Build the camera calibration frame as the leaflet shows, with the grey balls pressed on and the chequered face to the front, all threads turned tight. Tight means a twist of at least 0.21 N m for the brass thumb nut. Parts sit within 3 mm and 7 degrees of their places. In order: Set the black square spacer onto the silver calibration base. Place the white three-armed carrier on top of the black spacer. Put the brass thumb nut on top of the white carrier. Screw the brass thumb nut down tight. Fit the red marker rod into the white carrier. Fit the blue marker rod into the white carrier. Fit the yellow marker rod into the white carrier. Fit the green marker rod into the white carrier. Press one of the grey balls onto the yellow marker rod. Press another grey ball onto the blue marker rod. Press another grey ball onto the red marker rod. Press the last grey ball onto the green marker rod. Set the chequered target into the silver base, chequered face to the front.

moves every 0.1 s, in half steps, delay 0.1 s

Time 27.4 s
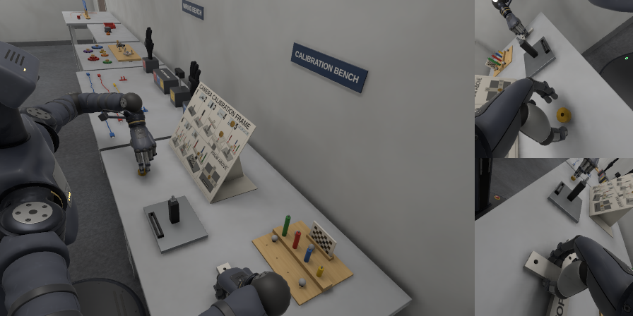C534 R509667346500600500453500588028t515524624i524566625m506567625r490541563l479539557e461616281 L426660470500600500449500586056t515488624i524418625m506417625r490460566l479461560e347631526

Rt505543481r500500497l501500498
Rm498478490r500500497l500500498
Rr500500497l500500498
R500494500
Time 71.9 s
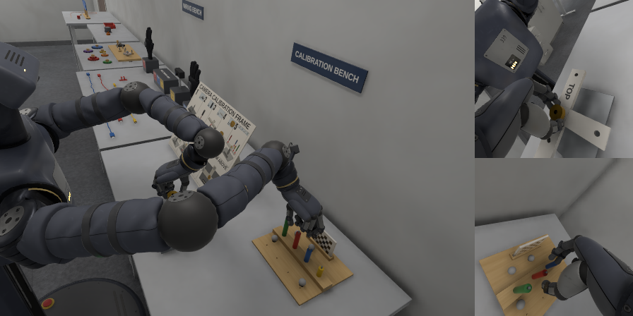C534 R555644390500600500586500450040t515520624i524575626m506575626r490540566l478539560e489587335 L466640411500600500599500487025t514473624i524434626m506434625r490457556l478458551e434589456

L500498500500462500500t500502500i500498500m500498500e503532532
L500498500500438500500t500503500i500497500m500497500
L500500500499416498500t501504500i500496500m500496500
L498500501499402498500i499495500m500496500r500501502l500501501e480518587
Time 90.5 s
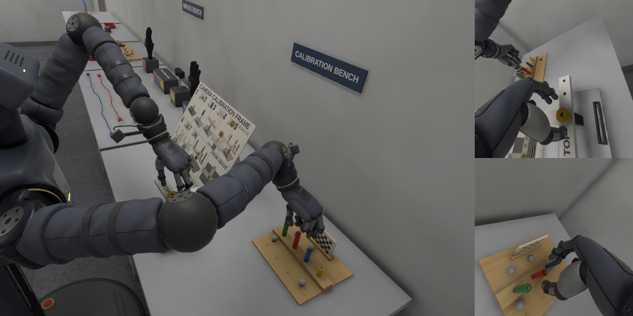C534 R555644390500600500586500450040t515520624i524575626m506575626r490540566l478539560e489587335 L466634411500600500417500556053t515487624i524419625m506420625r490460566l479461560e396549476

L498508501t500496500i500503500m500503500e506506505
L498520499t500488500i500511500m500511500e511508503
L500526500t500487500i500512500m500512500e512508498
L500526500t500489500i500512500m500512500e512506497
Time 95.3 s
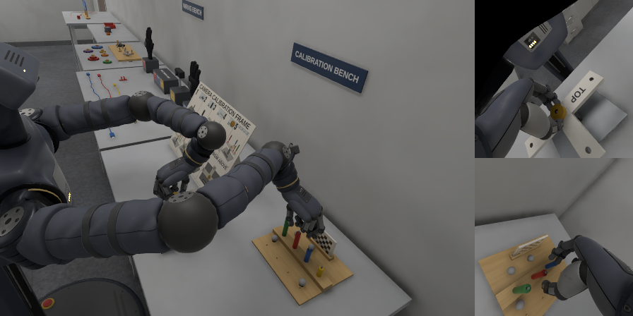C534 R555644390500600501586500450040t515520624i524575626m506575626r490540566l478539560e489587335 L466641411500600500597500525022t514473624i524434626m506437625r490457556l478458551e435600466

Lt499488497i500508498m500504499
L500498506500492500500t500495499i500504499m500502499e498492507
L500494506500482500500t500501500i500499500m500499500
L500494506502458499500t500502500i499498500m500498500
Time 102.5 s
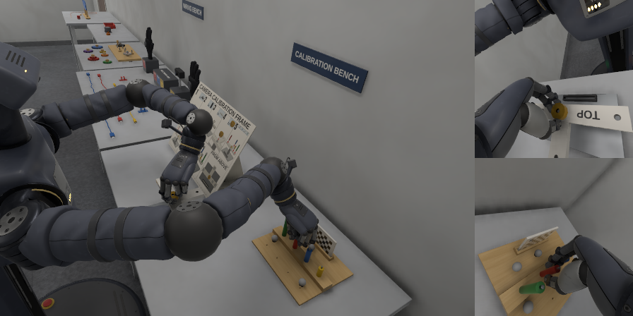C534 R555655390500600501586501450008t515532625i525554626m506555625r490540566l478539560e490592335 L467641410500600499546501589018t510470623i525434626m506441624r490457556l478458551e426598487

Ri499500499m500495500 Lt511482495i497518494
Rt501506499i499494498m500499499
Rt502514497i499494498m500499498r500500498l501500498
Rt502520495i499494498m500498498r500500497 Lt512482494i497519493
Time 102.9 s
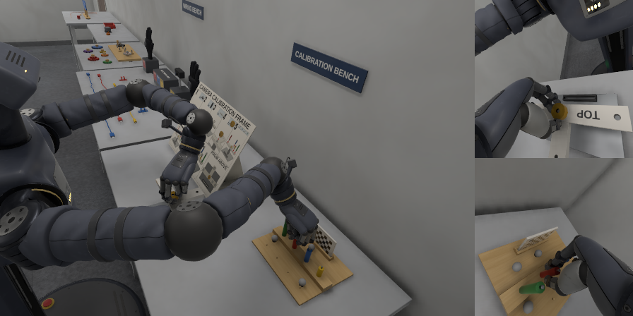C534 R555655390500600501586501450006t514531625i524551626m506553625r490540565l478539559e490592335 L467641410500600499546501589018t511470624i525434626m505441625r490457556l478458551e426598487

Rt503518495m500496498r500500497l501501497
Ri498494497m499495497r500500497
Ri498493497r500500497l501500498 Lt513482495i496518494
Rt504512497i498495498m500497498r500500497l500500498
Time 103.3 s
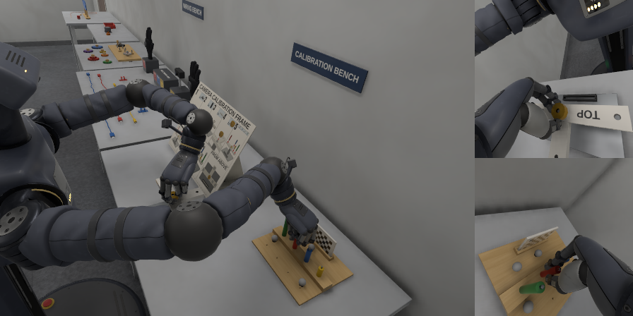C534 R555655390500600501586501450005t513533625i524551626m506553624r490540562l479540556e490592335 L467641410500600499546501589018t511470624i524434626m505442625r490457556l478458551e426598487

Rt505512497r500500497l500500498
Rm500498499l500500498
Rr500501497l500501498
hold
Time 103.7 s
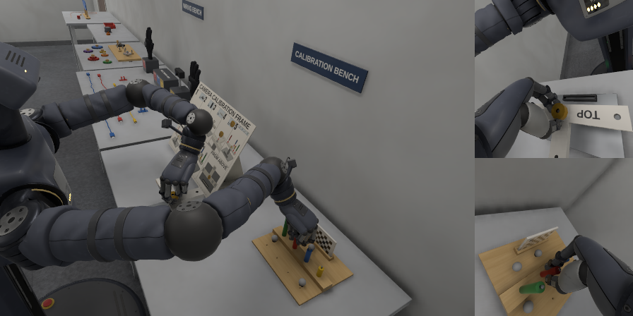C534 R555655390500600501586501450005t513532625i524551626m506553624r490540558l479540553e490592335 L467641410500600499546501589018t511471624i523434626m505442625r490457556l478458551e426598487

R495496504t505514496l500501498
Lt514481494i498517494m501500500
Rm500497499r500501499l500501499
Rt505515496
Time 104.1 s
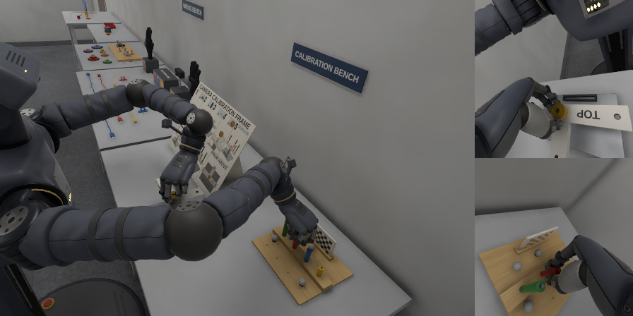C534 R555655390500600501586501450005t513532625i524551626m506553624r490541557l478542551e490592335 L467641410500600499546501589018t512470624i524433626m506441625r490457556l478458551e426598487

Rr499501499 Lt513482494i497519494
Ri499495498r499502499 Lt511485496i498515495
R497492503 L490502507t504495499i499506499
R497486503 Lt500501500i500499500m500499500
R496472501t506516495e497484503 Lt500502500i500498500m500498500
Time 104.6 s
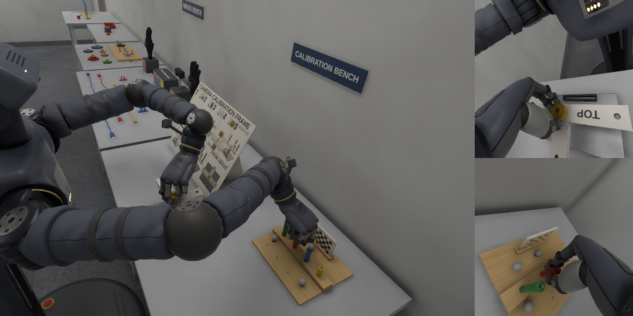C534 R555654390500600501586501450005t513532625i524551626m506553625r490543556l478542551e490591335 L467641410500600499546501589020t511471624i524432626m506441625r490457556l478458551e426598487

R492460502 Lt501503500i500497500m500496500
R481446508i498494498m500496498 Lt501504500i500496500m500495500
R465440515 L491500505t502511500i500491499m501483500r500500503l500501503
R441440526t505516495 L493496504t503509500m502480500r500501504
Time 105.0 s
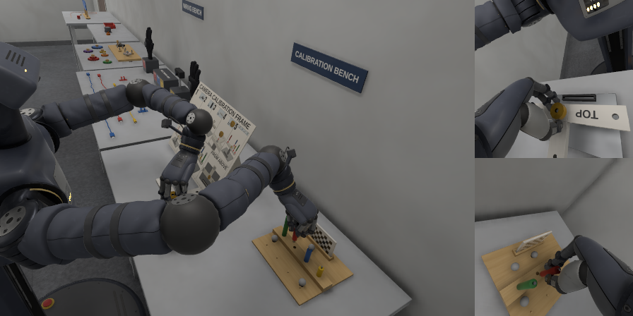C534 R552644392500600501586500450005t514533625i525552626m506553625r490543556l478542551e489586335 L466642411500600499546501589033t512477624i524427626m505432625r490457557l478459552e426598487

R420446532e484462503 L499492502t503507500i500496499m501487500r500504505l501502506
R410456535e483460507 L500482500m500497501r500502505
R406464536 L497470503500498500500m500502501r500500504l500500503
R403472539 L486468523500494500500m500503500r500499503l500500502e481476520
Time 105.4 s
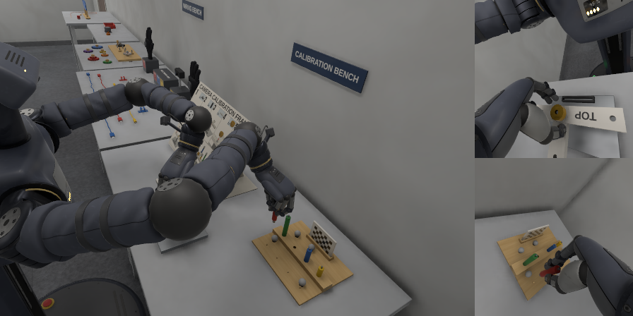C534 R533634399500600501586500450005t514533625i525552626m506553625r490543556l478542551e485579335 L466638412500600500546500589047t515484624i524423625m506421625r490460563l478461558e425596487

R401476540 L474472545500490500500t500500501r500500502
R402478542498502501500 L462476568500486500500m500501500r500500502
R402482542 L454478583500484500500l501500501e433490576
R402486542e484468538 L450482590500484500500r500500501e423490577
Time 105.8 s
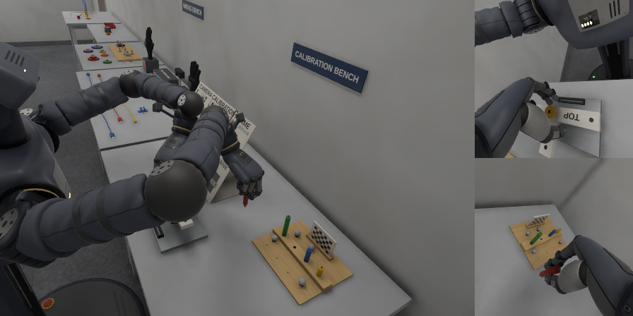C534 R513630408501600500586499449005t514533625i525552626m506553625r490543556l478542551e483573341 L459632425500600500537500593046t515484625i524423625m506423625r490459566l478461559e415593500

R399488540e471454544 L449484588500484500500e419496572
R399490538e468452547 L449486588501484502500e415502565
R401490540e463452551 L447486589501482502500e413504559
R401494540e458452554 L448488591501482502500e409506552
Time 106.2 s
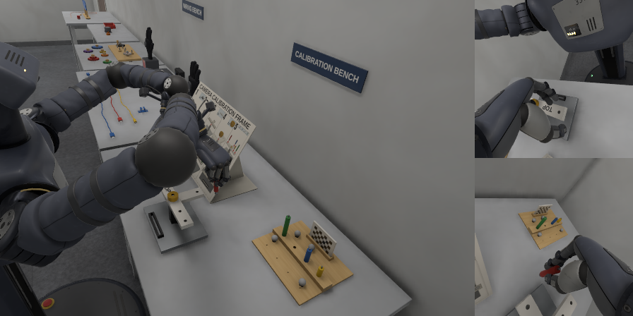C534 R491627417501600500586499449005t514533625i525552626m506553625r490543556l478542551e477563351 L448629444500600500525500597046t515484625i524423625m506423625r490459566l479461560e397593515

R401496540e459462558 L450488590500484500500e409508546
R401498540e455464559 L449488588500484500500e409512537
R403500539e443460561 L449490588501484502500e409514531
R410502535e448470557 L449492588502484501500e409514525
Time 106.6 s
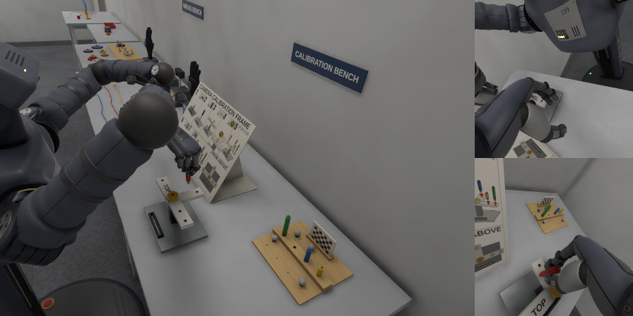C534 R470627425501600500586499449005t514533625i525552626m506553625r490543556l478542551e466555364 L437627463500600499513501599046t515484625i524423625m506423625r490459566l479461560e376595524

R422504532e463484551 L450492590502484499500e412516520
R438508525 L450492590500482500500e417522514
R452512521 L451494588501482502500e421522509
R469512514 L451496588501484502500e424520504
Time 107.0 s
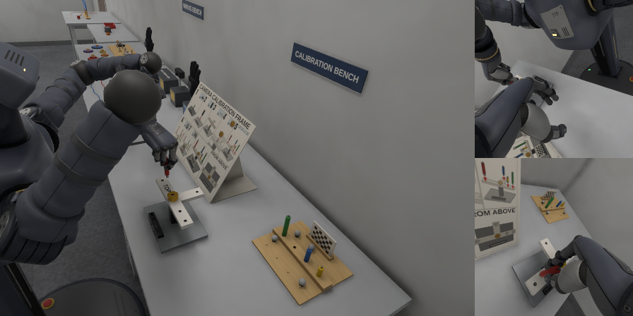C534 R456629431501600500586499449005t514533625i525552626m506553625r490543556l478542551e459552374 L426626483500600500500500600046t515484625i524423625m506423625r490459566l479461560e358600527

R483510507 L451498588500484500500e431518500
R494506502 L455500580500484500500e439518497
R498504499 L460502570502486501500e451514496
L469504557502490501500
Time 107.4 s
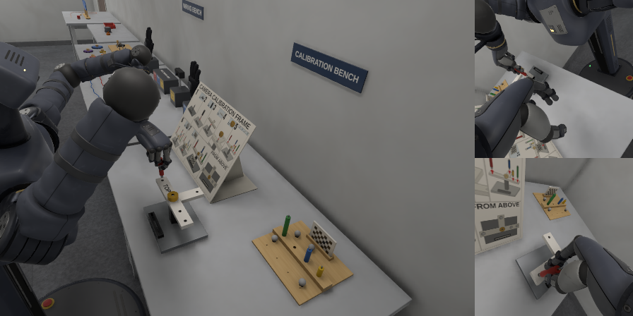C534 R454630432500600500586500449005t514533625i525552626m506553625r490543556l478542551e458553376 L416626500500600499489501599046t515484625i524423625m506423625r490459566l479461560e344604527

L475506543501492502500
R502500499 L483510528500494500500
L490510515
L496506507
